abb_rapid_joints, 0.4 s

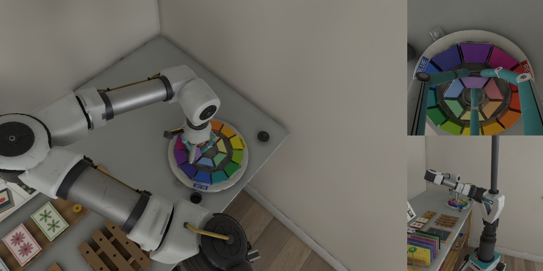R joints 124 33 79 130 -103 -77 -46, 20 -507 34, 0 0 -100, -47 -88 0, 29, tips 0 -19 199, 15 10 199, -23 12 201. Torso joints 195. Base. Camera 152 -187 818, -20 -42 -88, -95 30 7
MoveAbsJ [124.4,33.2,79.1,130.3,-103.2,-76.6,-45.7], vmax, fine, tool0;
g_MoveTo 29.1;
Set_thumb [0.0,-19.1,199.1];
Set_index [15.2,9.9,198.7];
Set_middle [-22.8,11.8,200.8];
Set_torso [195.1];
Set_base [0.0,0.0,0.0];

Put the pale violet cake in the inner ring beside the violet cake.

MoveAbsJ [124.3,33.3,80.1,130.4,-102.5,-76.0,-45.7], vmax, fine, tool0;
g_MoveTo 14.3;
Set_thumb [0.0,-18.4,199.3];
Set_index [14.8,10.0,199.1];
Set_middle [-14.2,6.9,198.6];
